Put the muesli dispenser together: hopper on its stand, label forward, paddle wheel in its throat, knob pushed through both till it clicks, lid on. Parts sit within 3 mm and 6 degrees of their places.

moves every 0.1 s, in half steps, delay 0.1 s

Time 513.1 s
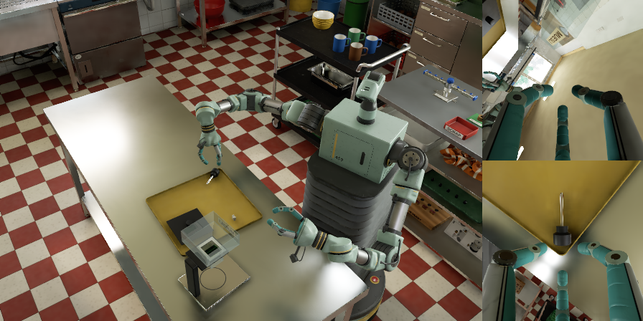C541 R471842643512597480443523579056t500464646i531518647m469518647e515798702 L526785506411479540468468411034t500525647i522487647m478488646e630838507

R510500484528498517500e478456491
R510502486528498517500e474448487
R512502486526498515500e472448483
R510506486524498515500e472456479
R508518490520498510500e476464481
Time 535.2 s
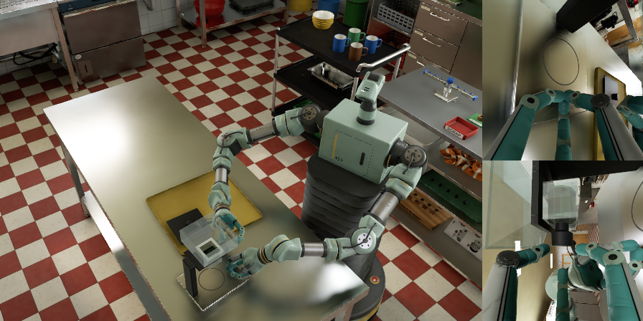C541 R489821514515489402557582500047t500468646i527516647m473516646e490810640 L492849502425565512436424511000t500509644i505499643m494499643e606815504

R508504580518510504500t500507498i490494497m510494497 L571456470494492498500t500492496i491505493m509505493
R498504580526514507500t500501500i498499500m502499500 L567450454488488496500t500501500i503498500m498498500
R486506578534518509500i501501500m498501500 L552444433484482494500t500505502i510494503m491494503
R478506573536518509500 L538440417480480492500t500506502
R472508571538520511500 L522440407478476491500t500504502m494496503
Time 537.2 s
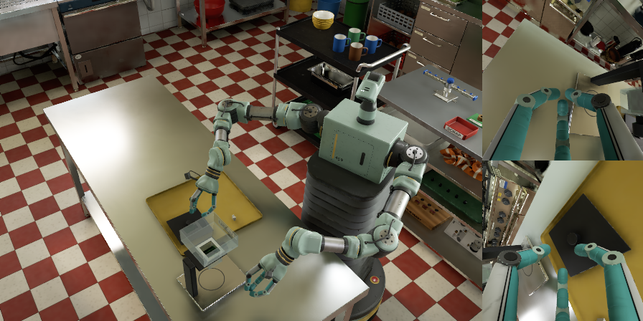C541 R454839564458575448552566554044t500470646i526515646m474515646e489790664 L507826466435570472425435510011t500513647i512493647m488493647e615797491

R488510506
R496502502
hold
hold
R504496500
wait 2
L502498500
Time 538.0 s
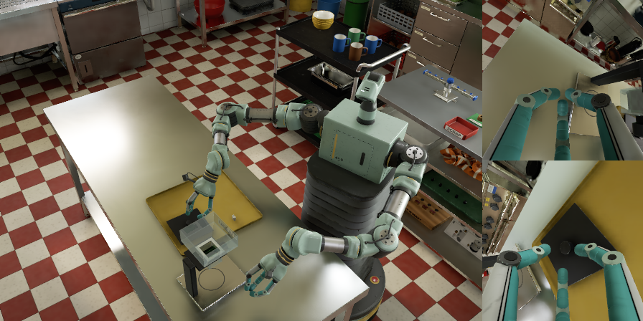C541 R452841565456576453553564555044t500470646i526515646m474515646e488790662 L507826466435570472425434510011t500513647i512493647m489493647e615797491

hold
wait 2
R498506494
R492516488
R486526482
R482530480500502500500t500503500i498498500m502498500
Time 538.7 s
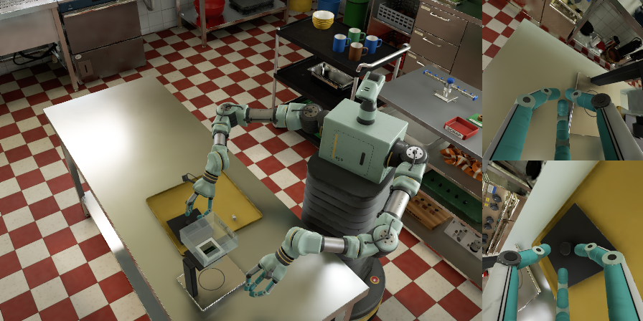C541 R451843563456576453553564555044t500470646i526515646m474515646e488792660 L507826466435570472425434510011t500513647i512493647m489493647e615797491

R482530482t500502499i497498499
R486526482t500506498i492495497m507496498
R490518488500500500500t500506500i495497500m505498500
R496510492t500509501i492495501m509495501
R498504496t500501501i501501501m500500501
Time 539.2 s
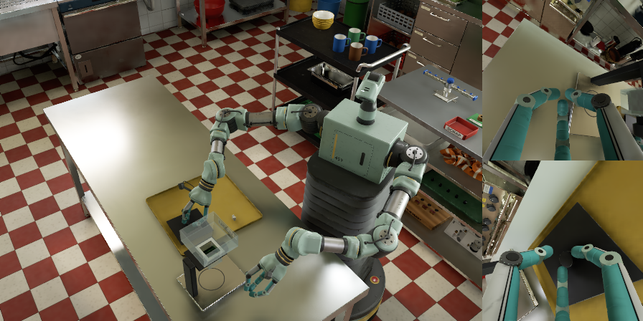C541 R447849559456577454553564555031t500476646i520511645m479512646e487795655 L507826466435570472425434510011t500513647i512493647m489493647e615797491

Rt500500499i497499498m504498498
Rt500503497i492496495m509496495
Rt500507496i488494494m513494493 L502498500
hold
Rt500506498i486494494m514494494
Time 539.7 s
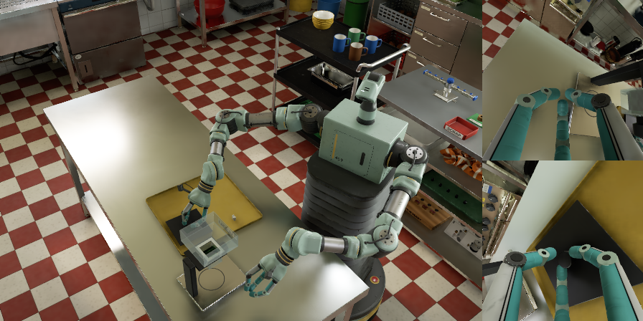C541 R447850559456577454554564555022t500483643i519508644m482508644e487795655 L506827466435570472425435510011t500513647i512493647m489493647e615797491

hold
Rm513496495
hold
hold
R504482500
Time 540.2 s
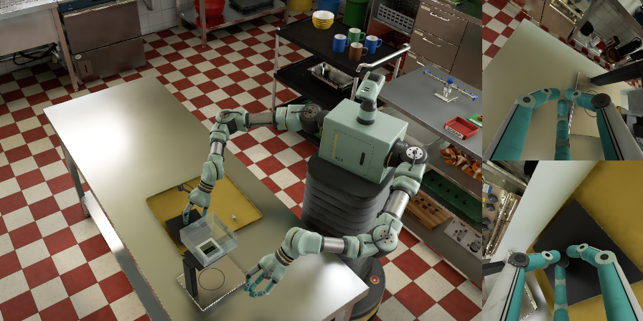C541 R447850559456577454553564555018t500487642i518505644m482505644e487795655 L506826466435570472425434510011t500513647i512493647m489493647e615797491

R504462500
R506430496
R506404490500498500500
R510382480
R515372474500496500500
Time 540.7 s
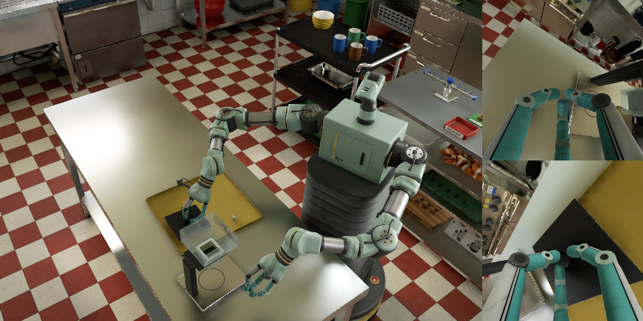C541 R447838558456577453553564555018t500487642i518505644m482505644e486790655 L506826466435570472425434510011t500513647i512493647m489493647e615797491

R519366466
R519366460500496502500
R521368454500496502500
R523372453
R525374447498496500500
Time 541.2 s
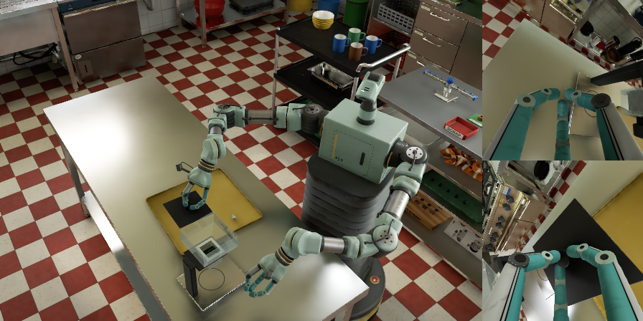C541 R450811550457576452551564557018t500487642i518505644m482505644e484780645 L506827466435570472425434510011t500513647i512493647m489493647e615797491

R527376443
R529378439498496500500
R534380435500496502500i487498495
R536386429500496502500
R538390421
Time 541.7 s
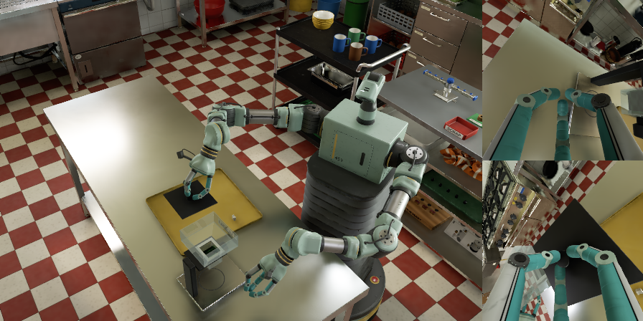C541 R456785537458576450550565558018t500487642i518505644m482505644e485767628 L506827466435570472425435510011t500513647i512493647m489493647e615797491

R540398415498496502500
R542408409
R544426401498496502500
R549448395
R549484393498496502500
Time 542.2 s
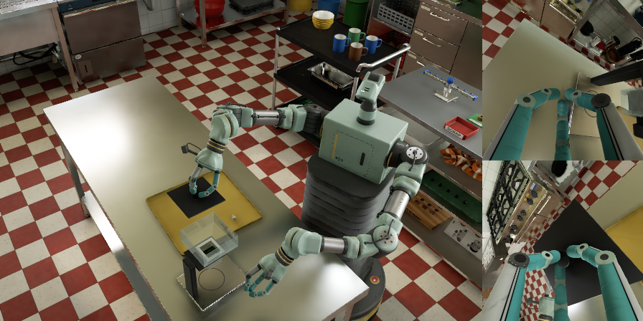C541 R464765517459576449548565559018t500487642i518505644m482505644e493754606 L506827466435570472425434510011t500513647i512493647m489493647e615797491

R546520399
R538554419498496502500
R529570441e513536456
R517564468
R510544486
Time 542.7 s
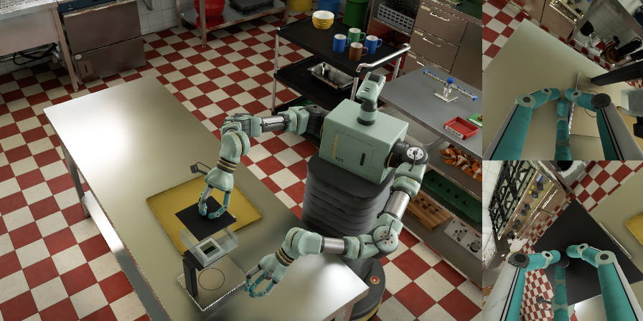C541 R472773497460575448546566559018t500487642i518505644m482505644e498758593 L507827466435570473425434510011t500513647i512493647m489493647e615796491

R506522498
hold
hold
hold
R504504502506498504500
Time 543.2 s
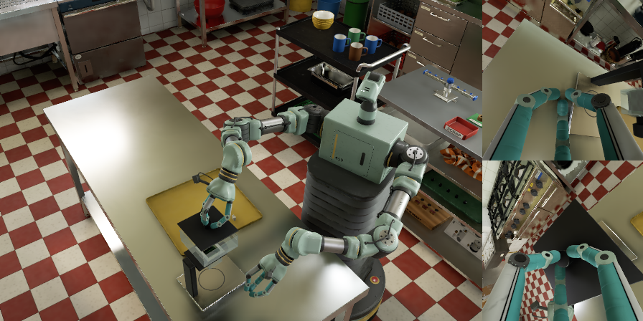C541 R472778496460575447546566559018t500487642i518505644m482505644e497760593 L507826466435570472425434510011t500513647i512493647m489493647e615796491

R504510504510498508500
R506514504
R504514504
R504510502
R504506502
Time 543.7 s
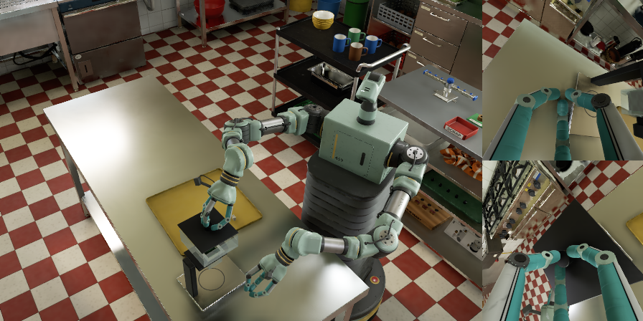C541 R472781497457576450543565562018t500487642i518505644m482505644e497761592 L507827466435570472425434510011t500513647i512493647m489493647e615796491

R508502502
R510500502
R510500502
R506502502500500498500
R502506502500500494500
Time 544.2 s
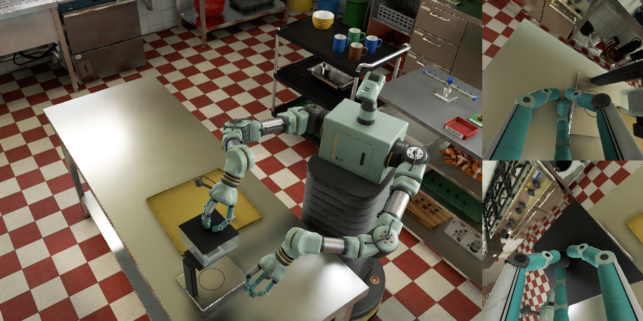C541 R473782497458576450543565562018t500487642i518505644m482505644e497762593 L507826466435570472425434510011t500513647i512493647m489493647e615796491

R500508502500500492500
R500508502498500492500
R498508502498500494500
R500506504
R500502504500500498500
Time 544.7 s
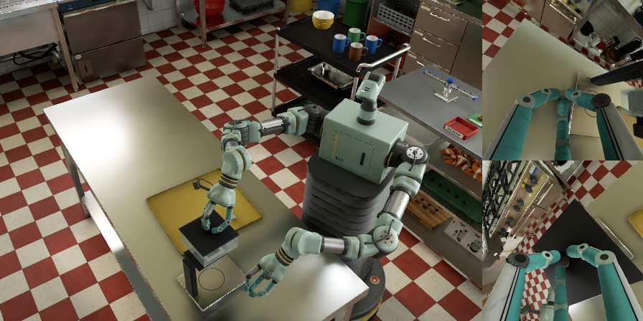C541 R473785497461577450546563562018t500487642i518505644m482505644e496763593 L507827466435570472425434510011t500513647i512493647m489493647e615796491

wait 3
Ri493499498m507499498
Ri499500500m501500500
Rt500498500i501501500m499501500
Rt500497500i502502500m498502500
Rt500495501i503502500m497502500
Rt500493502i505505501m496505501
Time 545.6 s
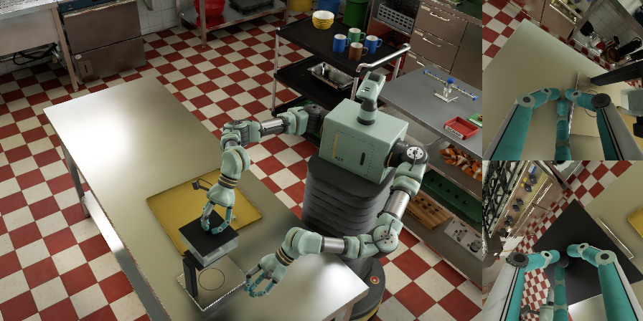C541 R473785497462578450547563562022t500485642i520506645m479506645e496763593 L507827466435570472425434510011t500513647i512493647m489493647e615796491

Rt500491503i504506501m496506501
Rt500491503i503506501m497506501
R504496502t500493502i502504501
Rt500495502i501504501m499504501
R506492504i501504501m499504501
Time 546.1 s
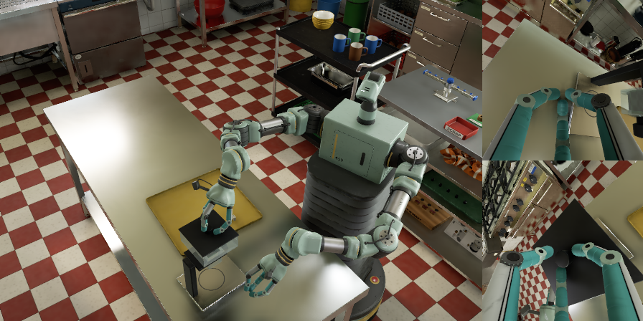C541 R473785497462578450547563562038t500473645i524512646m476512646e496763593 L507826466435570472425434510011t500513647i512493647m489493647e615796491

R510480508m499504502
R514460516i502504501m499504501
R517436522498500502500i501501501m499501501
R519420524496500502500t500492500i508504500m493504500
R518410520494498504500t500489500i509504500m491504500
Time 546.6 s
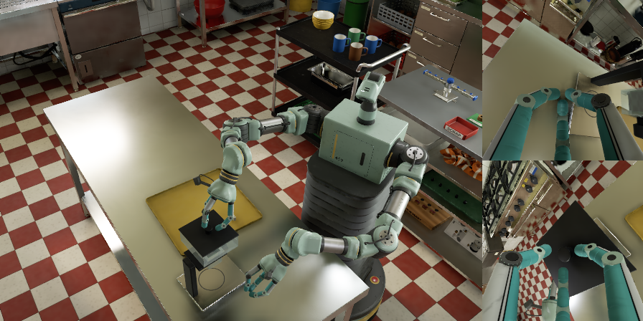C541 R474778499461577449546564562044t500471647i526516647m474516647e496758595 L506827466435570473425434510011t500513647i512493647m489493647e615796491

R512408512492498504500
R506408504490498506500
R502418498490500506500
R502436498492500506500
R502458500
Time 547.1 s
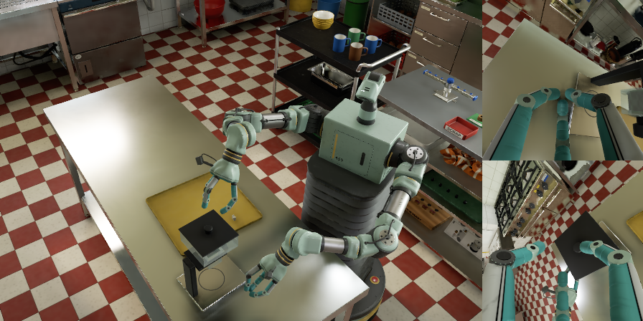C541 R476759501459572444544569558063t500460647i534520647m466520647e499750595 L507826466435570472425434510011t500513647i512493647m489493647e615796491

R502476502
hold
hold
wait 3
R504500502
R504500504
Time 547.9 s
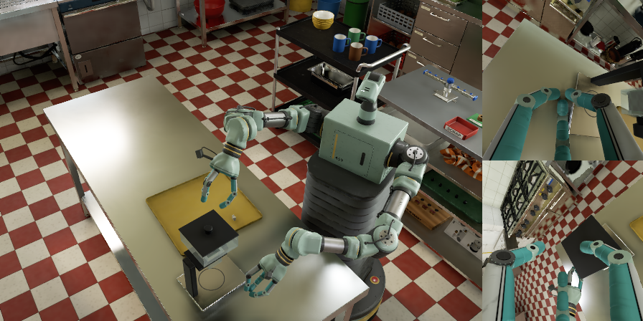C541 R475755500459571443543570557063t500460647i534520647m466520647e499749595 L507827466435570472425434510011t500513647i512493647m489493647e615796491

hold
hold
hold
hold
hold
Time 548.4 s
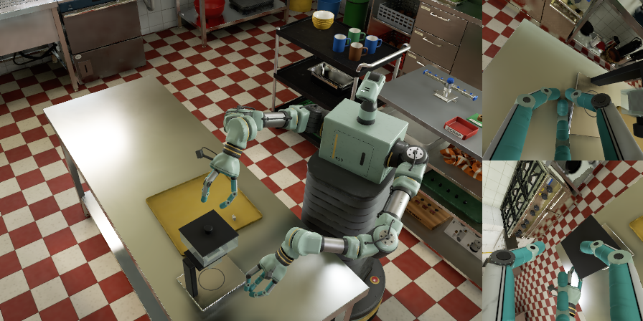C541 R476755501459571443543570557063t500460647i534520647m466520647e499749595 L507826466435570472425434510011t500513647i512493647m489493647e615796491

hold
hold
hold
hold
hold
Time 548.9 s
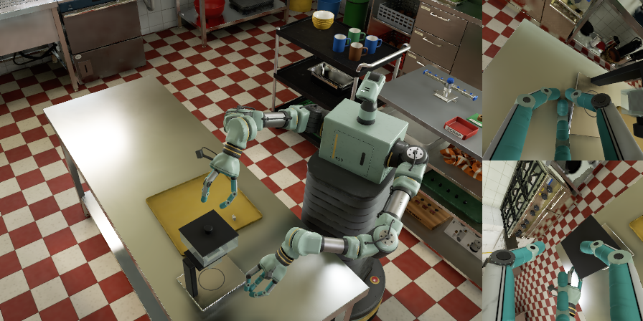C541 R476755501459571443543570557063t500460647i534520647m466520647e499749595 L507827466435570472425434510011t500513647i512493647m489493647e615796491

done
